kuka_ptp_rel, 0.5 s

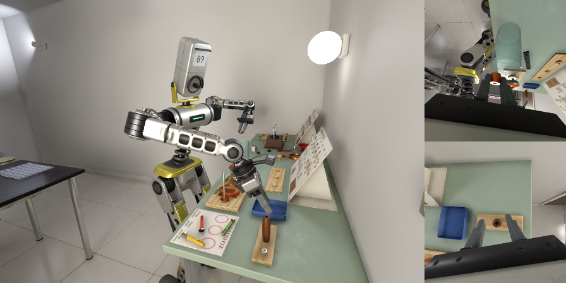R joints 106 47 -120 86 -80 43 5, 589 -237 946, 43 26 -86, 50 -86 0, 45. L joints 81 134 -88 112 -48 101 -111, 115 441 1005, 0 -66 -75, 100 -1 0, 21. Torso joints 406. Base. Camera 818 -798 1314, -59 76 -26, 80 60 -5

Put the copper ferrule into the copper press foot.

R: PTP_REL {A1 0.13, A2 0.01, A3 0.03, A4 0.03, A5 0.05, A6 0.14, A7 0.00}
L: PTP_REL {A1 -8.72, A2 -15.96, A3 23.31, A4 14.36, A5 10.99, A6 1.87, A7 12.51}
L: GRIP(0.0)
SET_torso({t1 -1.1})
